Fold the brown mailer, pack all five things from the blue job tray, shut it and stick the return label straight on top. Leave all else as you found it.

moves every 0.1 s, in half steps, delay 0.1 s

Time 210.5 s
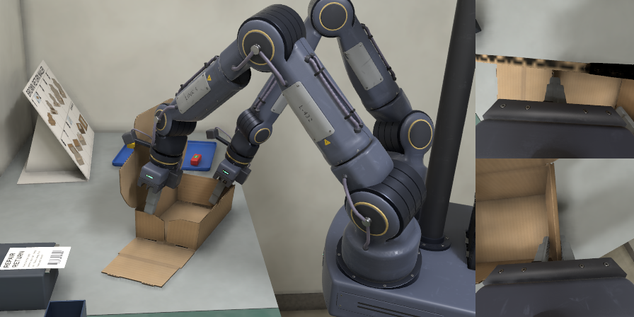C521 R494656569461591513533501594020e556534557 L459644524474596509532500595000e520538479

hold
hold
R502498499500500500494
hold
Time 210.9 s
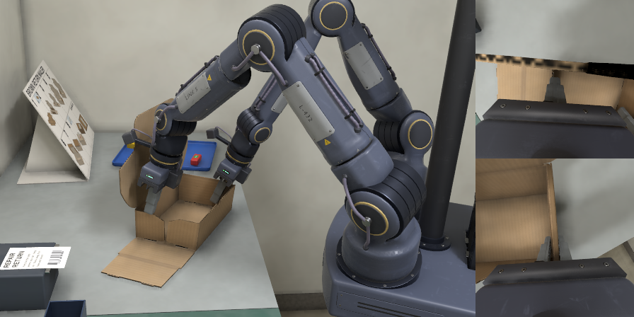C521 R494656569462591513533500594014e556534558 L459644524474596509532500595000e520538479

hold
hold
hold
hold
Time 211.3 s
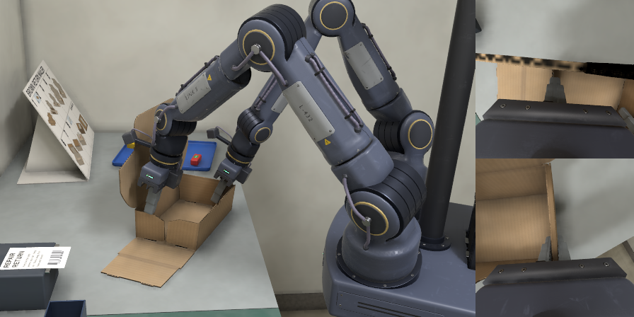C521 R494656570462591513533500594011e556534558 L459644524474596509531500595000e520538479

hold
hold
hold
L508472516504502495500
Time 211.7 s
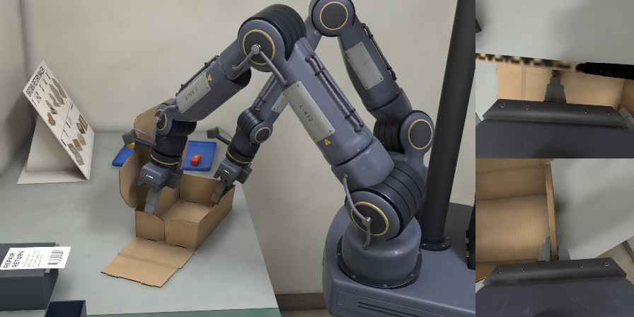C521 R495656570462591513533500594010e556534558 L459644524474596509531500595000e520538479

L518444535511504490500
L536448574524504481500
L555476606534506471500
L565490629540508464500
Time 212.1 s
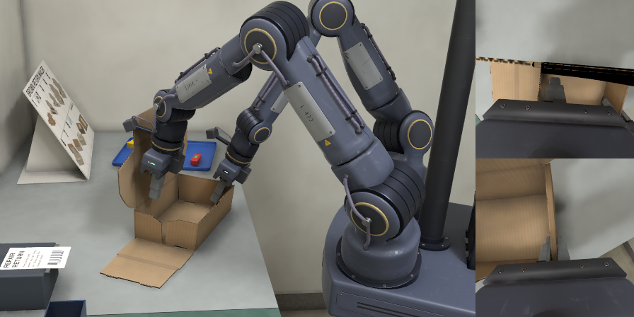C521 R494656569462591513533500594010e556534558 L462636532481597517533490594000e520536475

L566492630541508463500
L565490629542508464500
L563494625542508464500
L550518596534506474500
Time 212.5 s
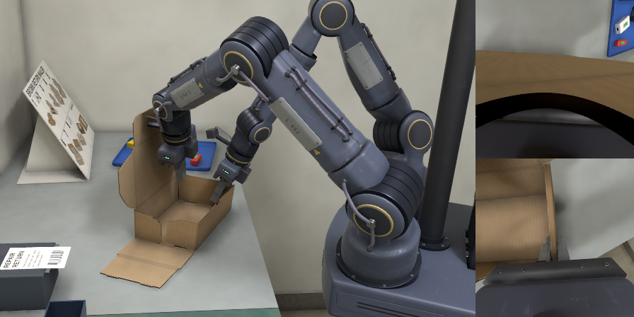C521 R494656569462591513533500594010e556534558 L475634558506590544531456585000e512544476

L532542562522504482500
R502502499 L518542531
R502506499 L508530511
R502508499 L503520501
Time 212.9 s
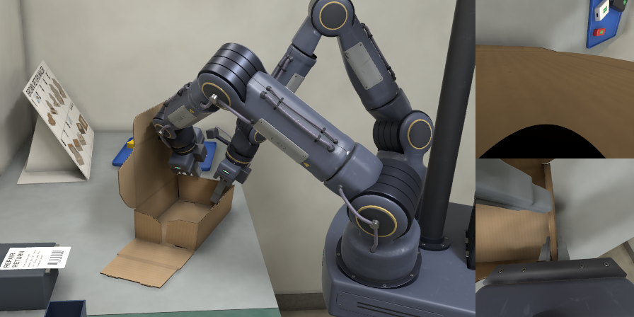C521 R494656569462591513533500594010e556534557 L482640573520579558526439575000e503555479

R502512499 L501524497
R502516499 L501532497
R502516499 L501538497
R502512499 L502538499
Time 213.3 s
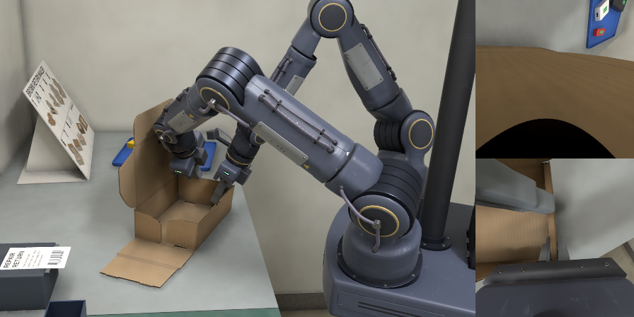C521 R494657569461591514533500594009e555535556 L483642573520578559526437574000e502557478

L502538499496500500500
hold
hold
L502538499
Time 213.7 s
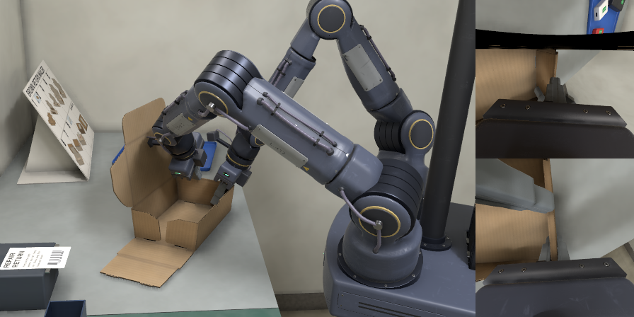C521 R494658569461591513533500594009e554536556 L483642573521577560525436573000e501558478

R502506499500500500503 L502540499
R502504499500500500495 L502542499
R502504499499500498495
R502504499499500498495
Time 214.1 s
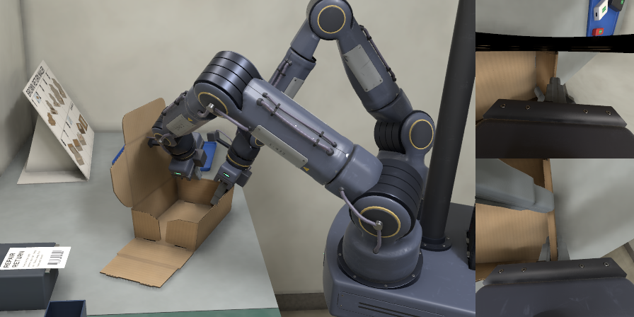C521 R494658569461591514533500594009e554536556 L482642573521577561525436572000e501558478

L502542499
hold
R500504500500500500515
hold
hold
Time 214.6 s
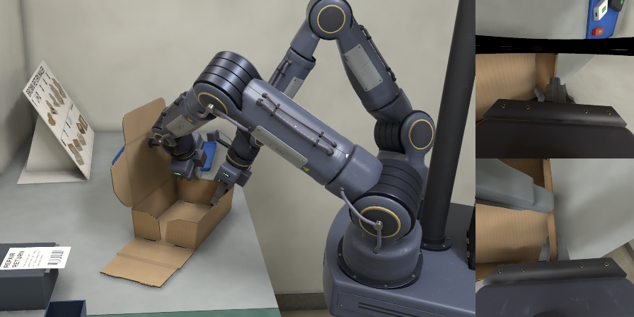C521 R494658569461591513533500594009e554536556 L483642573521576561525436572000e501558478

R500502500500500500495
hold
hold
hold
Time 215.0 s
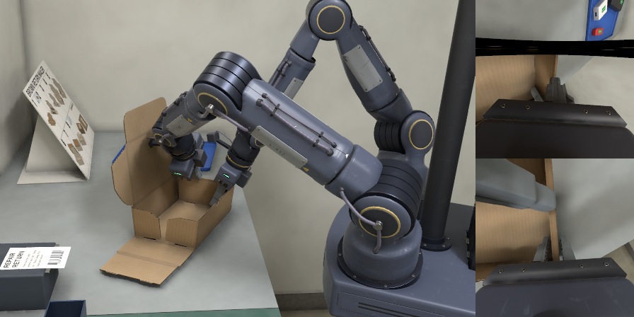C521 R494658569461591513533500594016e554536556 L483642573521576561525435572000e501558478

hold
R500500500500500500497 L502546499
L502550499
hold
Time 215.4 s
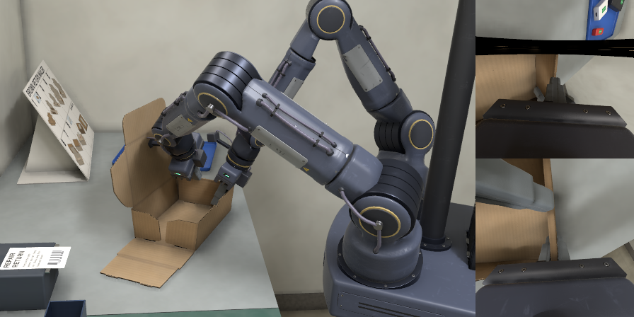C521 R494658569461591513533500594009e554536556 L482642573521576561525435572000e501558477

hold
hold
hold
hold
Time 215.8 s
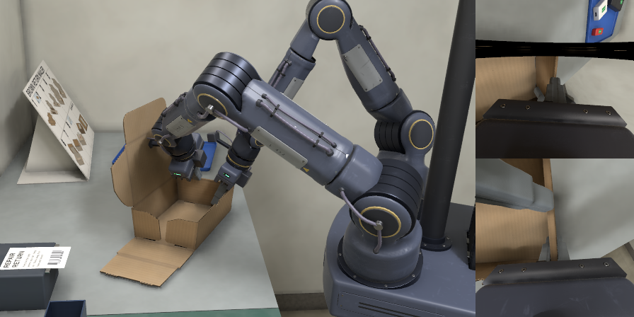C521 R494658569461591513533501594009e554536556 L482642573521576561525435572000e501559477

R500500500502500499495
hold
hold
hold
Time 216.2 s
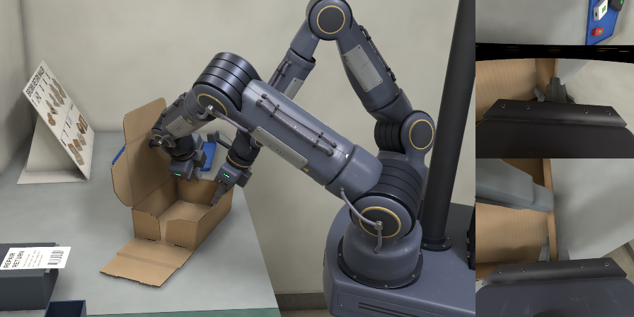C521 R494658569461591514533500594009e554536556 L482642573521576561525435572000e501559477

R500500500500500500514
hold
hold
hold
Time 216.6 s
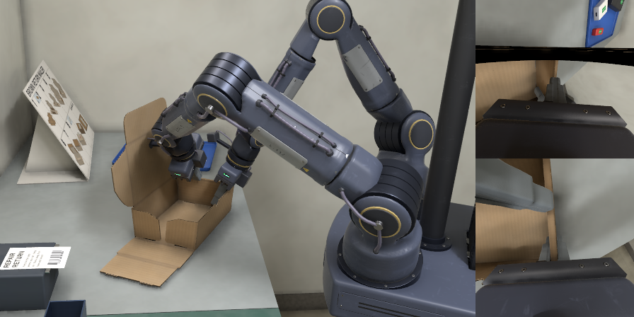C521 R494658569461591513533500594009e554536556 L482642573521576561525435572000e501559477

R499500503500500500490
hold
hold
hold
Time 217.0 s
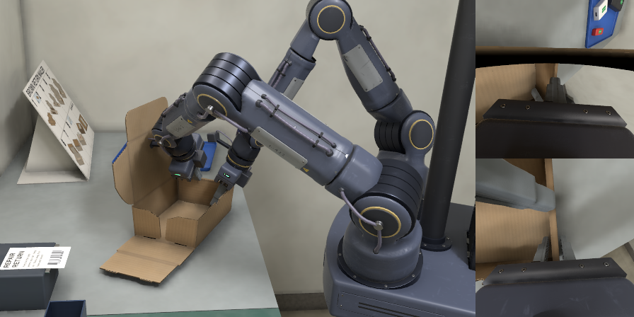C521 R495658569461591513533500594023e554536556 L483642573521576561525435572000e501559478

hold
hold
hold
hold
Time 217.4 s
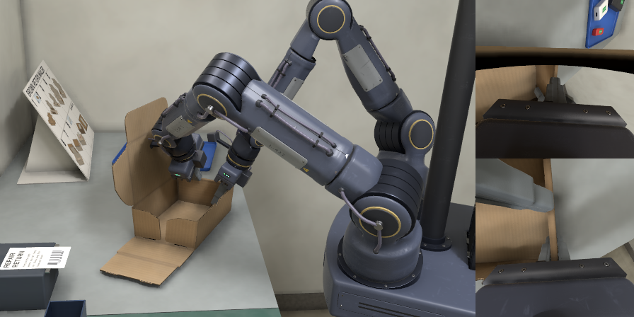C521 R495658569461591513533500594011e554536556 L482642573521576561525435572000e501559477

R498500501500500500512 L502510499
L501476493488498504500
R501498502 L494450463483498507500
R504494498 L484434422476500510500
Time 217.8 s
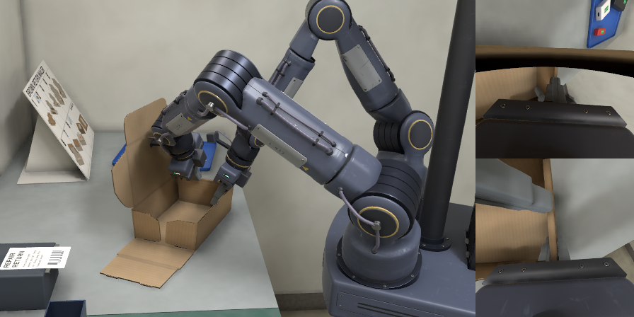C521 R494659569461591513533500594010e554536556 L482641573521578559525438574000e503557478

R505488497 L477448390471500513500
R500486500501500497500 L471466375468500512500
R491490505496500484500 L468488370469500509500
R481492507490500472500 L466504369469500509500
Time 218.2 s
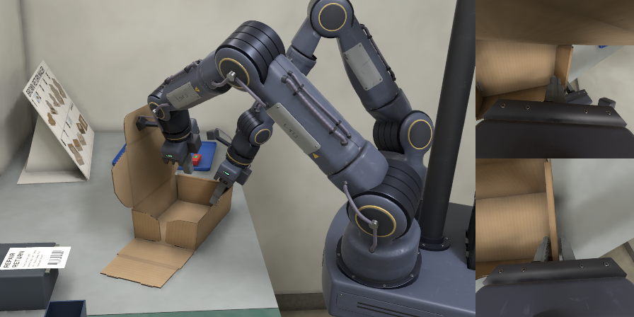C521 R494656569462591513533500594023e556535557 L478631553514589543529454584000e512543472

R475490513487500462500 L464512370469500509500
R473488509484500456478 L464512366469502509500
R478492505484500461500 L466510365472502510500
R484496504487500471500 L467512366472500510500
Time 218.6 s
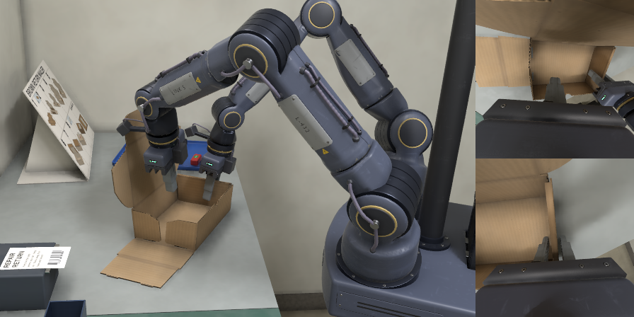C521 R489654571486599506533499594023e552540578 L470632526508597524531475592000e517539465

R495500503493500483500 L467514371473500509500e504496473
L466524374475500508500
R503506501 L466548387480500506500
L467570402488500504500
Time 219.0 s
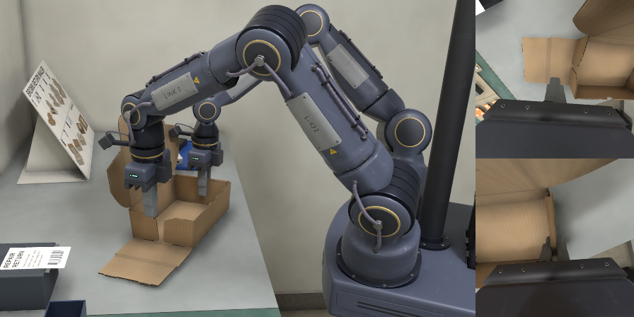C521 R487653572500600500533500594009e548545582 L463635499502600505533494594000e519537459

L468586417
L469590424498500501500
L480560454
L494520485
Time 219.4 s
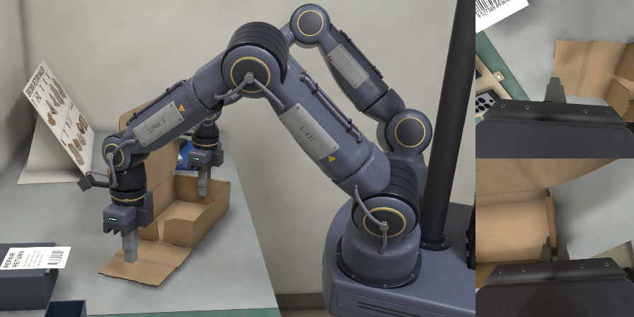C521 R487653572499600500533500594009e548545582 L456652480501600500533500594000e512544455

hold
hold
hold
hold
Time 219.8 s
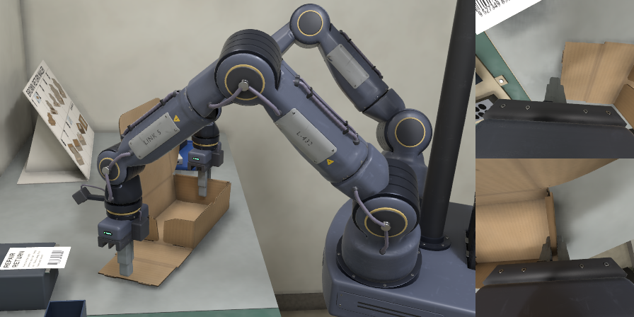C521 R487653572499600500533500594009e548545582 L455654478500600500533500595000e510545455

L501498502
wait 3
L496520502
L493540504500498500500
L496542505
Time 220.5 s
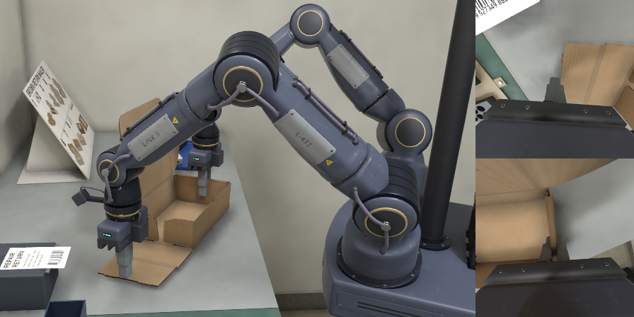C521 R487653572499600500533500594009e548545582 L454657479500600500533500595000e510546455

L501528506
L506514512
L507506519
L508502520
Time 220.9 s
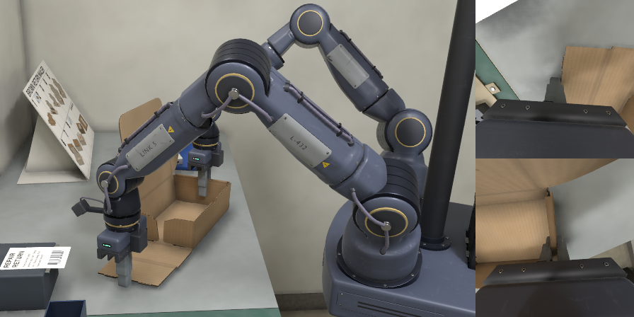C521 R487653572499600500533500594009e547545582 L454661479500600500532501595000e507549457

L508498516
L506488512
L506478511
L505468513
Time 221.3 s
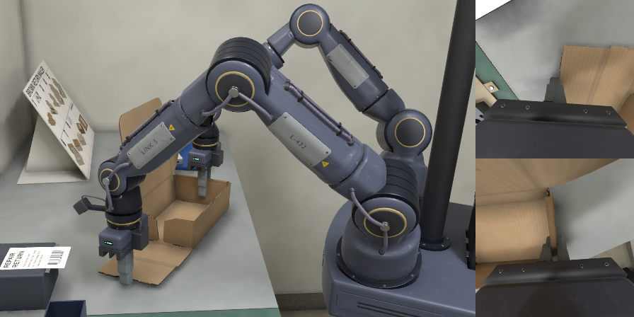C521 R487653572499600501533500595009e548545582 L454660480500600499532501595000e507549458

L506466515
L507464519
L509462522
L511462526
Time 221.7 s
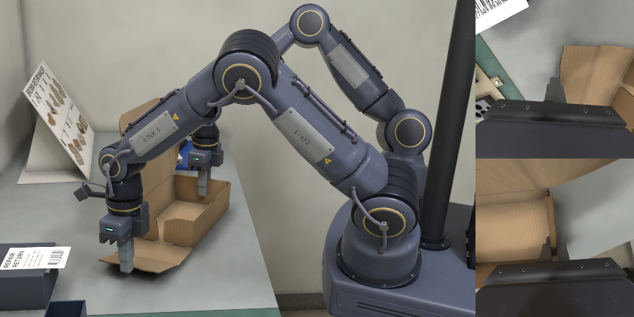C521 R487653572499600501533500595009e548545582 L455654482500600499532501595000e510546457

L512464532
L515468537
L516474544
L519482549
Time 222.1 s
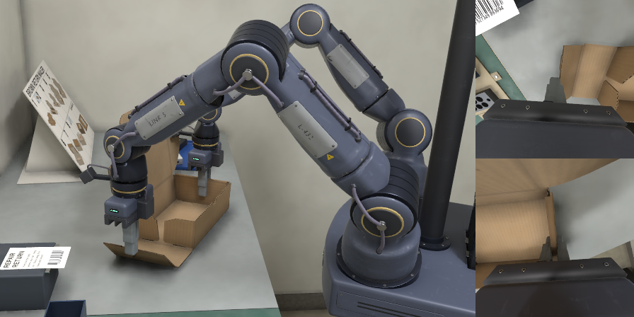C521 R487654572499600501533500595009e548545582 L456647487500600499532501595000e513542459

L517492545504500500500
L504496503515500494500
L487498453528500490500
L477514426536500488500
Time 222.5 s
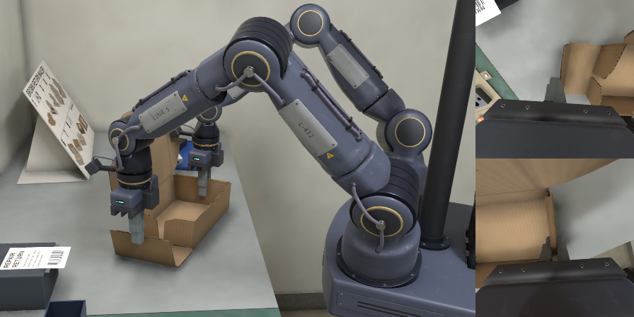C521 R487654572499600500533500595009e548545582 L458645491502600506532494595000e514541459

L479532434539500489500
R504504498 L487552457536500488500
L493562479533500490500
L503552501525500492500
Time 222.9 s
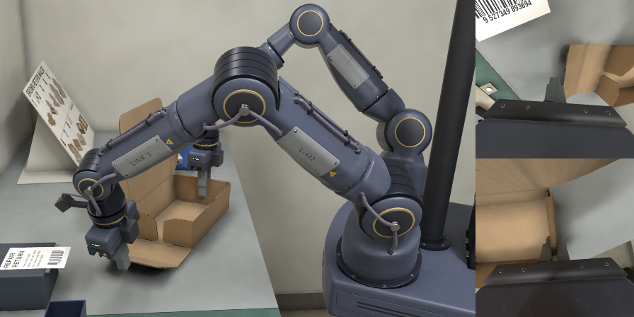C521 R487654572499600500533500594009e548545582 L454653479511594532530466589000e509550443

L508532516520498494500
L514512536516500496500
L520502551512500496500
L522496560508500498500
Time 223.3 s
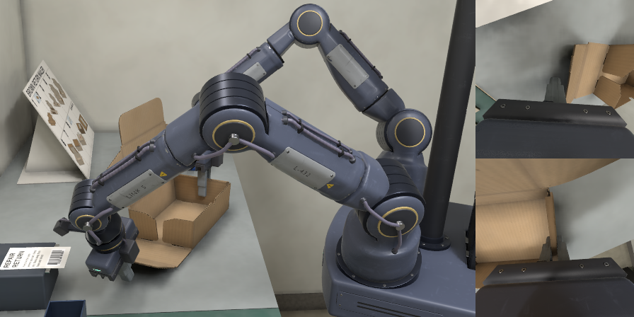C521 R487654572499600500533500594009e548545582 L455659484515588545528453583000e505559437

L522494560
L521486554504500498500
L517480545
L508464525498500501500
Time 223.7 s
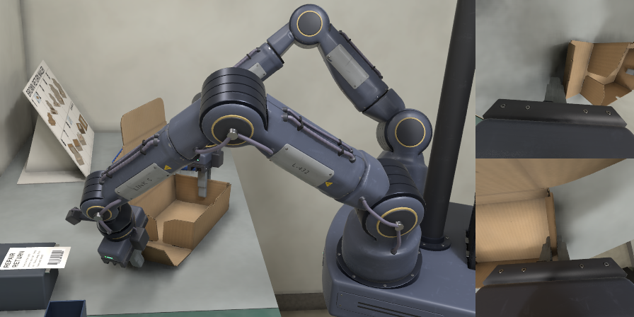C521 R487654572499600500533500594009e547546581 L459657494516586548527450582000e505557440

L507448514495500503500
L508440516490500503500
L510438524488500504500
L515440537483500507500
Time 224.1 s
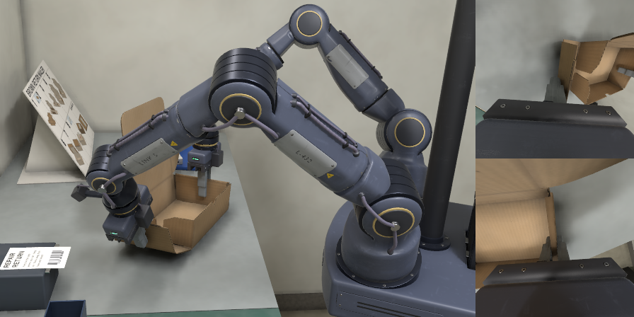C521 R487654572500600499533501594009e547546582 L460647497515589544528454584000e509551443

L519448549479500507500
L523458562475500508500
L524470568473500509500
L524484568473500509500
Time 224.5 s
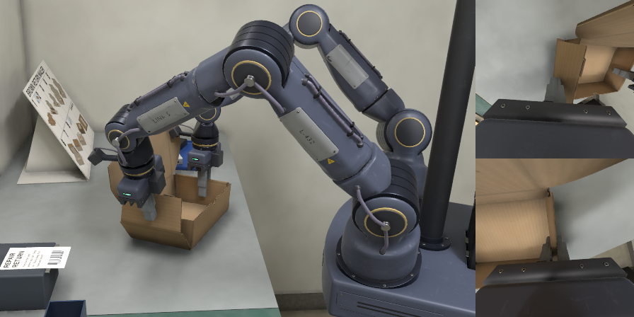C521 R487654572500600500533500594009e547546582 L464637508510595529530469590000e514542453

L523494565473500509500e504492568
L518502547475500508500
L511508530477500508500
L508512520477500508500
